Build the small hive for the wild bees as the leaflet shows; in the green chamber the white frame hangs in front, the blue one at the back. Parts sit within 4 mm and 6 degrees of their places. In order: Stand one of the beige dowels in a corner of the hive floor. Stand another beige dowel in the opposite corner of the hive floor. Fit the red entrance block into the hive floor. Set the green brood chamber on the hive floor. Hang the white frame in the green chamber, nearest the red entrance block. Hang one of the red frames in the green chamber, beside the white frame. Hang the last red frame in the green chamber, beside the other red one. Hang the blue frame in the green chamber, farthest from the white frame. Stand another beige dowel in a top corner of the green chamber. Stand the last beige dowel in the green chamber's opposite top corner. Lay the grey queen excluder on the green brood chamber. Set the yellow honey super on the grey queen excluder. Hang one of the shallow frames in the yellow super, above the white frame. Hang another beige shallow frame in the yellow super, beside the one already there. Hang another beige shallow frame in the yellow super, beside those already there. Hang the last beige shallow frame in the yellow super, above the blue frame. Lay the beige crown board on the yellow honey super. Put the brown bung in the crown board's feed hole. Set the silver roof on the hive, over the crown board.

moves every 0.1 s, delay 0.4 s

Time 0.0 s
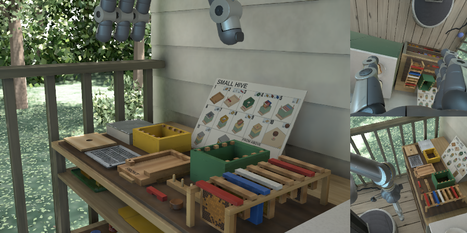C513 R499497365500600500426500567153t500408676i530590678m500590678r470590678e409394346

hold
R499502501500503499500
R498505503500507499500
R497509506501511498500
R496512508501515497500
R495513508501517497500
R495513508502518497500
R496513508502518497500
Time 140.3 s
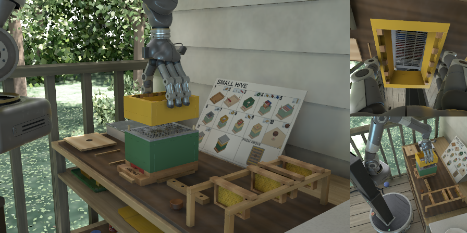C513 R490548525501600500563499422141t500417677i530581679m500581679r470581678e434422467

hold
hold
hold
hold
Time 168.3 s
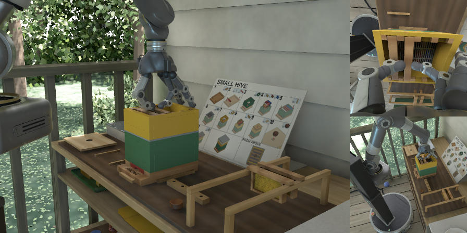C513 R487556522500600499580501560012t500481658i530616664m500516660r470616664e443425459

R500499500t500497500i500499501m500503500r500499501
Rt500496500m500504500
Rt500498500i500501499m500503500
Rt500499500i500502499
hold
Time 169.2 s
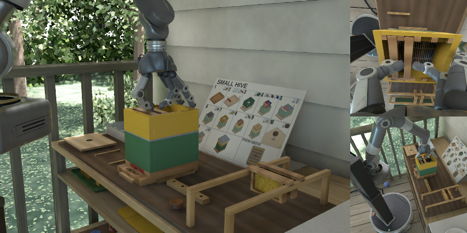C513 R487556522499600499580501560019t500477658i530617664m500520660r470616663e443425459

hold
R500495500
R501489499
R504483496i500503498r500503498
R509482491t500501500i500505496r500505496
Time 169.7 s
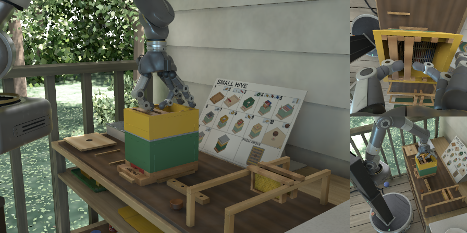C513 R487556522499600499580501560020t500477658i530616663m500520660r470616663e443425459

R517490484i500506495r500506495
R524501476500500500500i500505496r500505496
R531508470r500504497
R535511466i500502498
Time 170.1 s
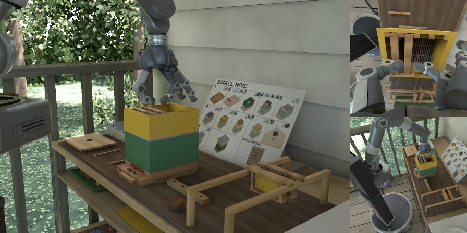C513 R488551521500600499580501560020t500477658i530618662m500520660r470618662e441423458

R537512465501500499500
R537512465
R536512465e520509486
R536512465500500499500e521511485
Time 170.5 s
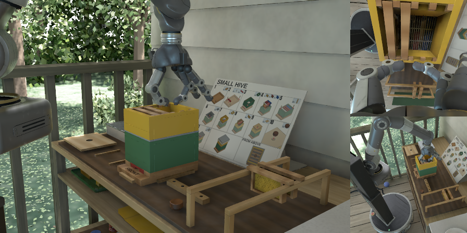C513 R500551510499600500580501560019t500478658i530624658m500520660r470624657e443423454

R537512465
R537512465
R536512465501500498500
R536512465
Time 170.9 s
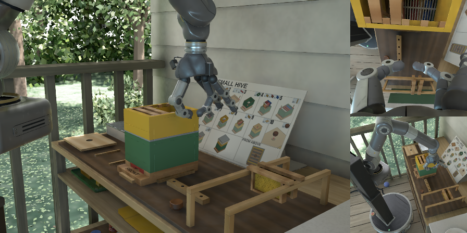C513 R516557494500600501580500560019t500478658i530624657m500520660r470625657e451427449

R536511465
R537512465
R536513465500501499500
R535512467e519520483
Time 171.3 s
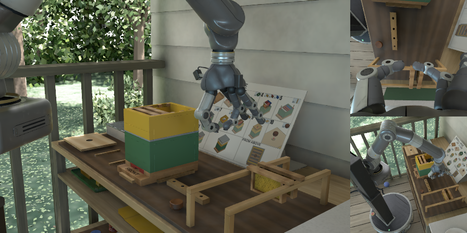C513 R533562479501600502580498560019t500478658i530624657m500520660r470625657e461433443

R529513472500500498500
R522515479
R512515489
R505512495
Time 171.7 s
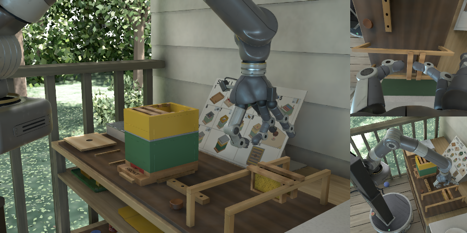C513 R550568464501600502580498560019t500478658i530624657m500520660r470625657e470442437

R501508498
R500504500
hold
R500500500
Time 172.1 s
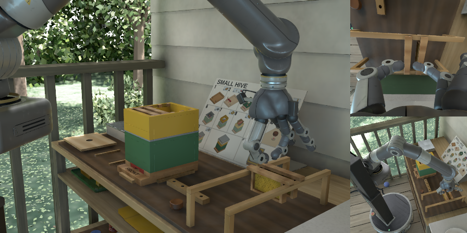C513 R558574456502600502580497560019t500478658i530624657m500520660r470625657e477450433

hold
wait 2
R500505500501500500500
R500510499
R499512499
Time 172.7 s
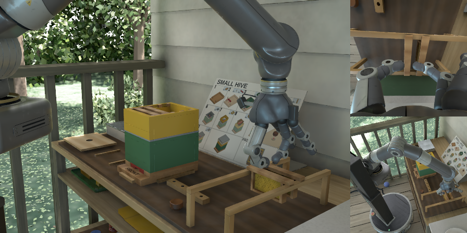C513 R559576456503600502580497560019t500478658i530624657m500520660r470625657e478451433

R499511500
R500508500
R500504500
hold
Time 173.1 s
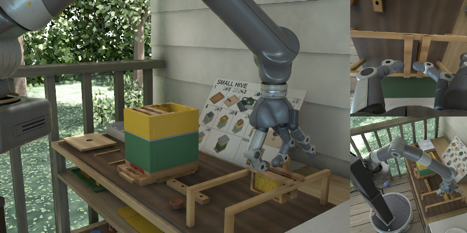C513 R559579455503600503580496560019t500478658i530624657m500520660r470625657e479452432

hold
hold
hold
Rt500505500m500495500
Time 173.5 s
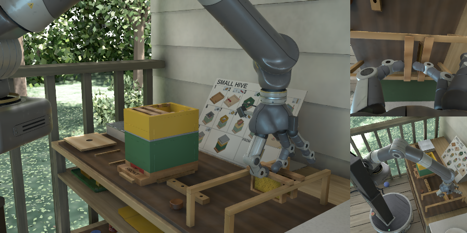C513 R558582456503600503580496560019t500478658i530624657m500520660r470625657e480454432

hold
Rt500505500m500495500
Rt500499499m500499499
Rt500502498i500499502m500495497r500498502
Rt500504497i500496504m500491495r500493506
Rt500507496i500493506m500488494r500493506
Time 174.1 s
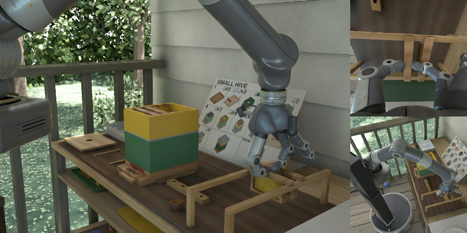C513 R558582456503600503580496560013t500481658i530624657m500517661r470625657e480453432

Ri500493506r500492506
R500497500t500508496i500492506m500488494r500492506
R500491500i500492506r500492506
R500481500i500492506r500492505
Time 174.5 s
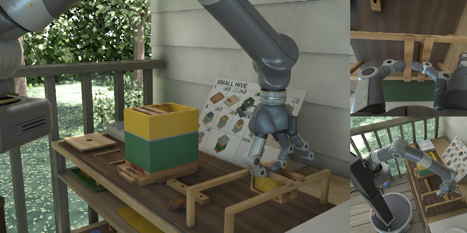C513 R558582456503600503580496560013t500480658i530622659m500516660r470621660e480453432

R500469500i500492505r500492505
R497459503i500492505r500492505
R493453508i500493504r500492505
R486455516i500493504
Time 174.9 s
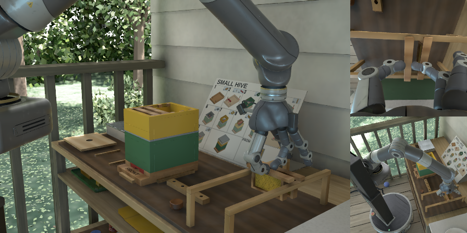C513 R558579456503600503580496560012t500480659i530613667m500516660r470611668e479453432

R479463525499500501500e478478508
R473472532
R469480536i500497501
R467485539500500502500
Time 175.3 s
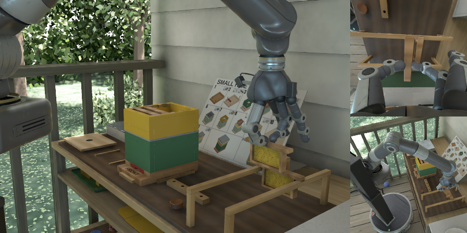C513 R556560458504600503580495560012t500481659i530603672m500516660r470601674e472444433

R467487539i500497501
R467487538i500497501
R466487538
R466487539
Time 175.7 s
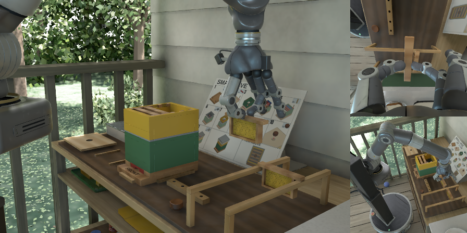C513 R543549472503600502580496560012t500481659i530598675m500516660r470599675e462434438

R467487539499499501500
R467487539
R467487539500500502500
R466487539e488495508
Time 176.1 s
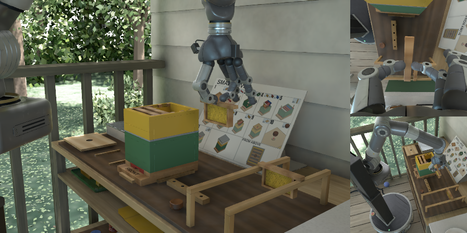C513 R528543489502600502580497560012t500481659i530595676m500516660r470599675e452427444

R467487539
R468488537
R469490536
R474497530500500501500
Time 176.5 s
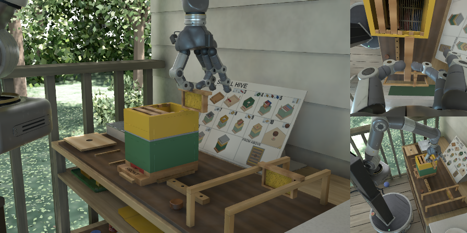C513 R513537506501600501580499560012t500481659i530595676m500516660r470599675e444423450

R481507522
R489514513
R495515506
R498511502
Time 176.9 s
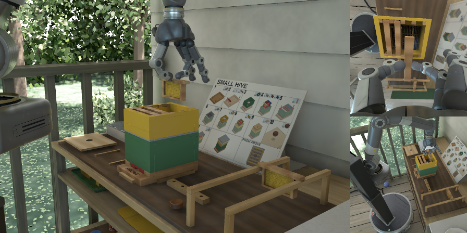C513 R498533522500600501580499560012t500481659i530595676m500516660r470599675e439422454

R499507500
R500503500
hold
hold
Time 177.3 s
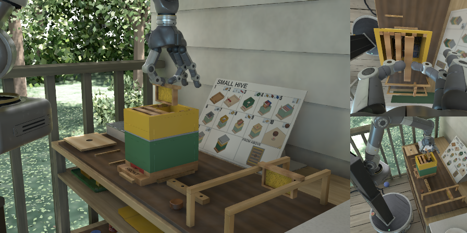C513 R494538527500600501580500560012t500481659i530595676m500516660r470599675e440423458

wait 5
R499505500
R499511501499500500500
R500520501
R500526500
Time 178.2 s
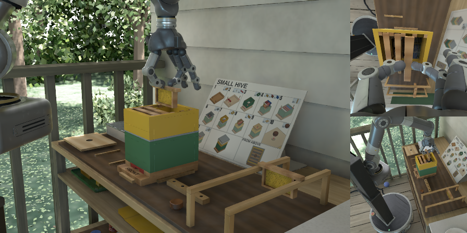C513 R494540527500600501580500560012t500481659i530595676m500516660r470599675e441423458

R500525499e514508503
R500520500
R500515500
R499512500
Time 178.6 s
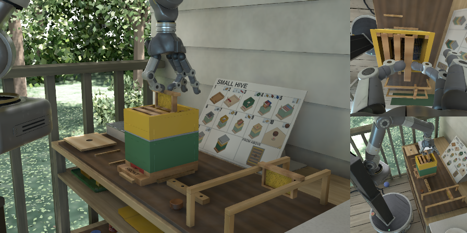C513 R494545528500600500580500560012t500481659i530595676m500516660r470599675e443425460

R499507500
R500504500
hold
hold
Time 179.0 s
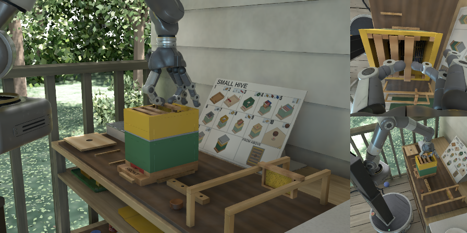C513 R494554527499600500580500560012t500481659i530595676m500516660r470599675e448428461

hold
R500499499t500506496m500491496
Rt500502499m500497499
R500499500t500499500m500501500
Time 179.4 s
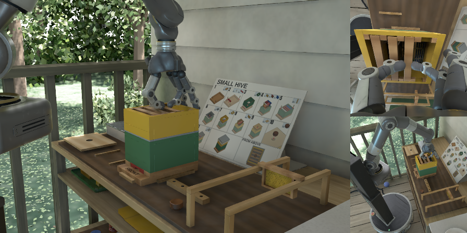C513 R494556528500600500580500560012t500481659i530595676m500516660r470599675e449428462

Rt500497500m500502500
Rt500496500m500504500
Rt500497500i500510495r500508495
Rt500499500i500519489r500514491
Ri500520488r500515490
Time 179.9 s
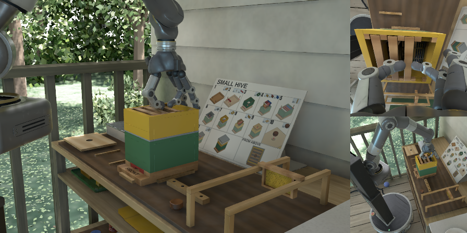C513 R494556527500600500580500560013t500480658i530595676m500516661r470599675e449428462

R500499500i500518488m500500499r500515489
R500495500i500511492r500512491
R500489499i500507494r500509493
R504482496
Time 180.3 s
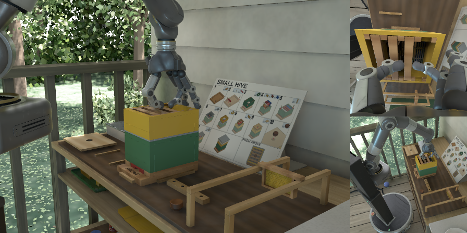C513 R494556527500600500580500560019t500477658i530604671m500520661r470606671e449428462

R509478492i500503498
R517487484
R524498477
R532507471
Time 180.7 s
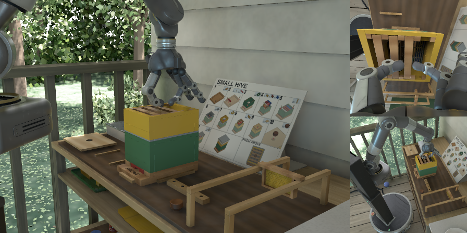C513 R494554527500600500580500560019t500477658i530622660m500520660r470623659e448427461

R536511467501501500500
R537513465
R537513465500500499500e519510486
R537513465
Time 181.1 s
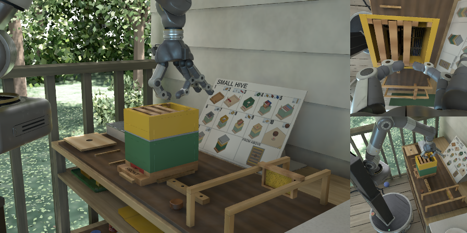C513 R501548521500600500580500560019t500477658i530625657m500520660r470624657e447426457

R537513465500500499500
R537513465
R537513465501500499500
R537513465501500498500
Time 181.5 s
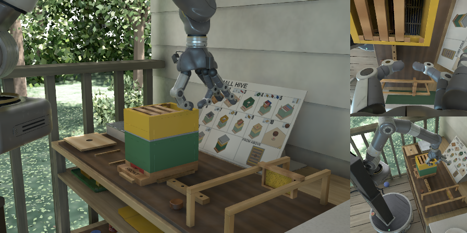C513 R517553506500600501580499560019t500477658i530625657m500520660r470624657e455430452

R537513465
R537513466e521519485
R537513466e521521484
R537513465e520522485
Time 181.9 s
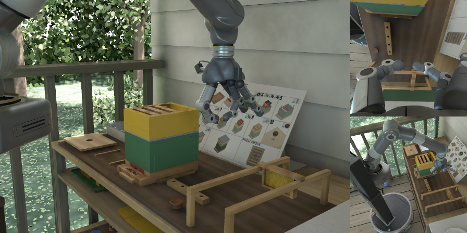C513 R534559491500600502580499560019t500477658i530624657m500520660r470624657e464436446

R535513467e518523486
R530514472500500498500
R523515478
R514515488
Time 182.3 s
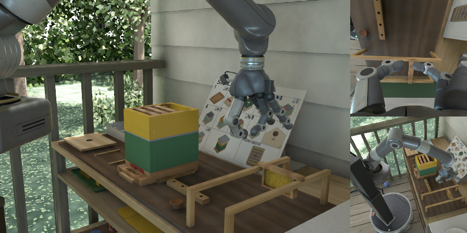C513 R552565476501600502580498560019t500477658i530624657m500520660r470624657e473445440

R506513495
R501508499
R500504500
hold
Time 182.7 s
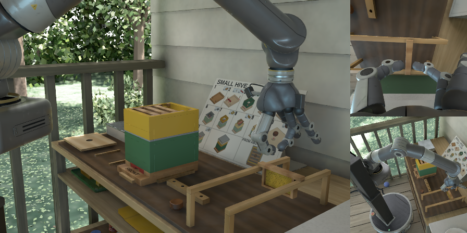C513 R565572463502600502580497560019t500477658i530624657m500520660r470624657e481455435

hold
hold
hold
hold
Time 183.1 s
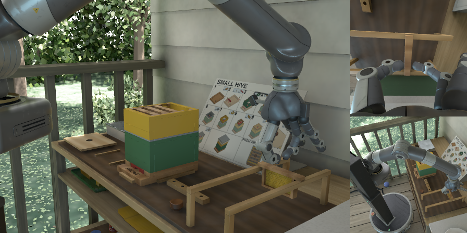C513 R567576462503600502580497560019t500477658i530624657m500520660r470624657e483458435

R499505500
R499510500
R500512500
R500511500
R499508500
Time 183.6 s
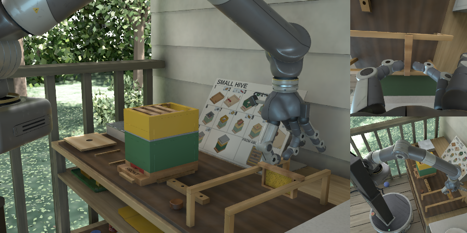C513 R567576462503600502580496560019t500477658i530624657m500520660r470624657e483457435

R500504500
R500501500
hold
hold
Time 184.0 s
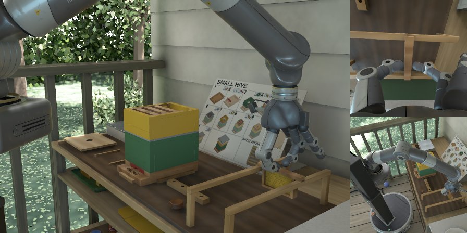C513 R567581462503600502580497560019t500477658i530624657m500520660r470624657e484460435

Rt500505499m500496500
Rm500495500
Rt500505499
Rt500504500m500495500
Rt500500499m500497498
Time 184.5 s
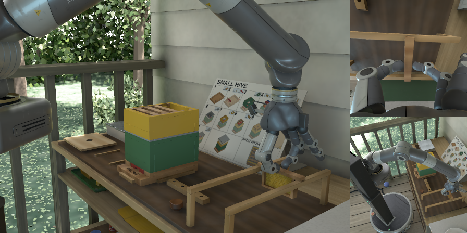C513 R567582462503600502580496560019t500477658i530624657m500519660r470624657e485460435

Rt500503498i500495504m500493496r500497503
Rt500505496i500493506m500489493r500493506
Rt500506496i500493506m500489494r500491508
R500499500t500508496i500492506m500488494r500492506
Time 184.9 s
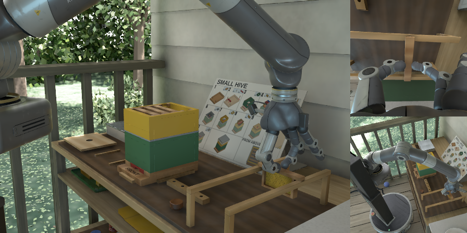C513 R567581462503600502580496560012t500481659i530624657m500516661r470624657e485460435

R500494500i500492506r500491506
R500487500i500492506r500494504
R499475500i500492505
R499464501i500492505r500502498
